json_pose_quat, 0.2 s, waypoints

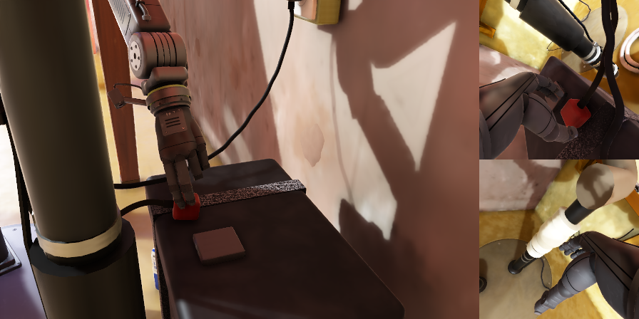R 606 -210 728, 0 0 -100, 100 0 0, 81, tips 13 -10 103, 18 89 104, 3 90 105, -11 90 102, -24 88 86. L 271 308 508, 11 17 -98, -85 52 0, 51, tips 13 -8 104, 20 -72 105, 5 -71 105, -8 -34 56, -18 -33 50. Camera 697 17 829, -64 61 -47, 68 73 2
{"right": {"position": [0.606, -0.210, 0.728], "rotation": [0.001, -0.707, -0.707, 0.001], "gripper": 0.081, "thumb": [0.013, -0.010, 0.103], "index": [0.018, 0.089, 0.104], "middle": [0.003, 0.090, 0.105], "ring": [-0.011, 0.090, 0.102], "little": [-0.024, 0.088, 0.086]}, "left": {"position": [0.271, 0.308, 0.508], "rotation": [0.089, -0.486, 0.868, 0.050], "gripper": 0.051, "thumb": [0.013, -0.008, 0.104], "index": [0.020, -0.072, 0.105], "middle": [0.005, -0.071, 0.105], "ring": [-0.008, -0.034, 0.056], "little": [-0.018, -0.033, 0.050]}}

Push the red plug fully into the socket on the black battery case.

{"left": {"position": [0.271, 0.308, 0.482], "rotation": [0.089, -0.490, 0.866, 0.051], "thumb": [0.013, -0.007, 0.104], "index": [0.020, -0.071, 0.105], "middle": [0.005, -0.072, 0.105], "ring": [-0.008, -0.033, 0.056], "little": [-0.017, -0.032, 0.050]}}
